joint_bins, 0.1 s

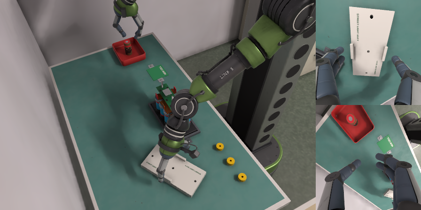R joints 7 -22 104 -22 -47 -145, 368 -287 900, 0 0 -100, -85 53 0, 34, tips 0 -26 145, 12 25 147, -12 25 147. L joints -5 1 56 -45 -30 -111, 448 229 754, -1 0 -100, 87 49 0, 112, tips 0 65 145, 12 -64 147, -12 -64 147. Torso joints 829. Base. Camera 635 618 1557, -24 -60 -76, -90 43 -6

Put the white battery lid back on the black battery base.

128 128 128 128 128 128 68 128 128 128 128 128 128 128 128 128 128 132 117 118 133 140 228 128 128 128 128 128 128 128 128 128 128 128 128 128
